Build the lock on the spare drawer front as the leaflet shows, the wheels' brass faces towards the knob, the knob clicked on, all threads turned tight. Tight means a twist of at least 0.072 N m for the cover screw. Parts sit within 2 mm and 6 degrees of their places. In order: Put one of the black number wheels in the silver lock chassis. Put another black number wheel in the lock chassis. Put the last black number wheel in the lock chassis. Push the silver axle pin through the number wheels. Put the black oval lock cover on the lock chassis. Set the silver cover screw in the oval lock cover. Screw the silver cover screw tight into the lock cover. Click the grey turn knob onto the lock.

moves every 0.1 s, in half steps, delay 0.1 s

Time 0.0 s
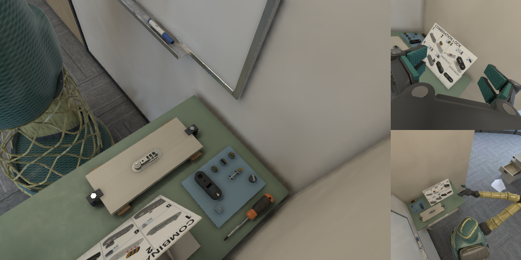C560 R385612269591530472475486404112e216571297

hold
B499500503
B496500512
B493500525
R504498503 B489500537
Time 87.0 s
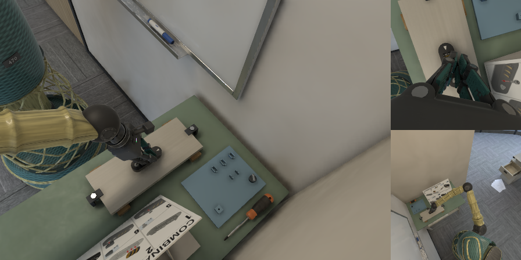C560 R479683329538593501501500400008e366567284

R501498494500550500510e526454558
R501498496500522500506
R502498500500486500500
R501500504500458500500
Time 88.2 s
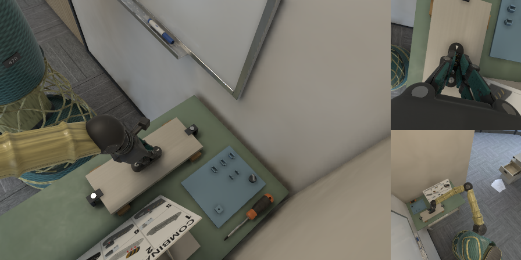C560 R479682332527593525569500427014e362593265

R491502505502420500500
R491502507502416500500
R489502506500410500500
R489502505500420500500
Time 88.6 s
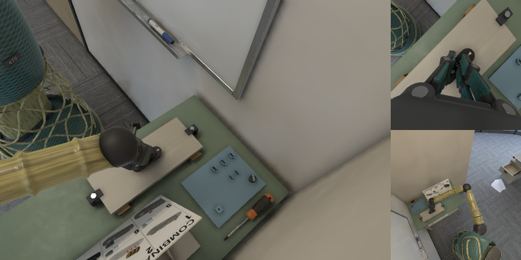C560 R476682333507593537598500482014e367607262

R492500503500438500500
R496500501500460500500
hold
hold
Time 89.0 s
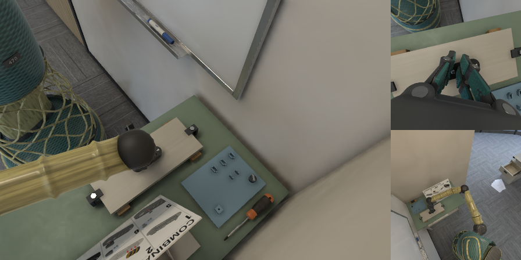C560 R475682333492592537597500522014e371611263

R500500500498500500500
hold
R500500502500500500486
R502500500500514500500
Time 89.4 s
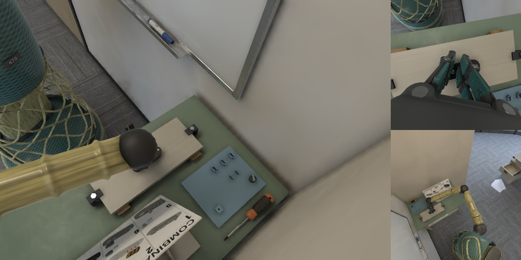C560 R475683333492593536597500523014e371610264

R504500501500538500500
R508500499500562500500
R510500497500580500500
R513500496500586502500e465446501
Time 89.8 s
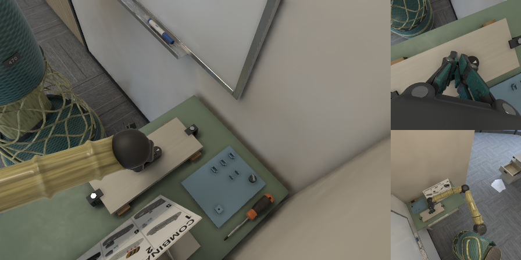C560 R476683333505593537599500488008e365606262

R511500494500584502500
R511498494500582502500
R509498491500580500500
R507498491500576500500
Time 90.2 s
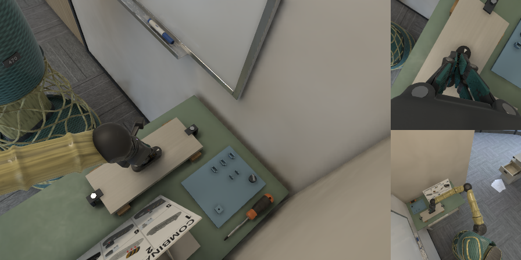C560 R478683332526593528572500431008e361592265

R505498491500574502500
R505498491500572502500
R503498490500572502500
R501498490500574502500
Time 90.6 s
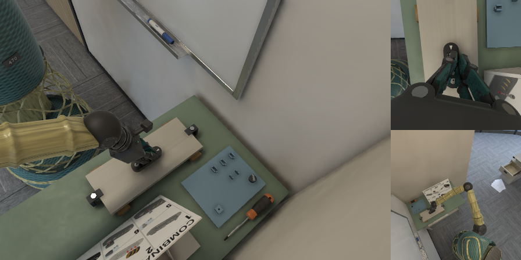C560 R479683330537593510524501403008e364574277

R499498490500568502500
R499498492500556500500
R499496496500530500510
R500496500500492502506
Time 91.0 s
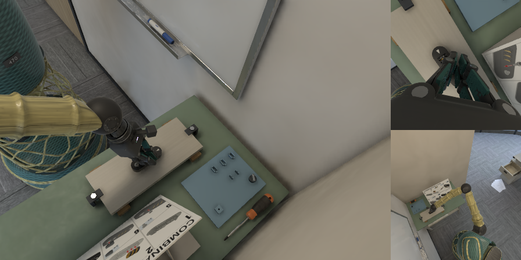C560 R479683328537593492478500402008e369562289

R501496506500460502500
R501500508500440500500
R499502510500430500500
R499500510500426500500
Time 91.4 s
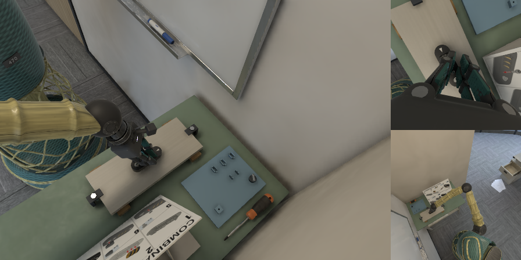C560 R480683329537593504511500401014e364574277

R497500510500426498500
R495502507500426498500
R495500507500426500500
R495502509502422500500
